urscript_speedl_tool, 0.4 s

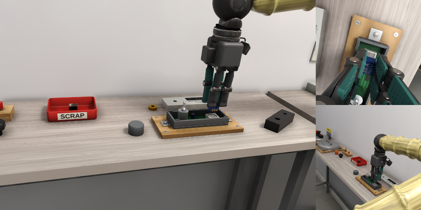R 164 255 648, -1 100 0, 28 0 -96, 17. Camera 1183, 3 40 91, 100 -7 0

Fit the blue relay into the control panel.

speedl(in_tool([0.002, -0.001, 0.037, 0.00, 0.00, 0.00]), a=5)
rq_move(255)
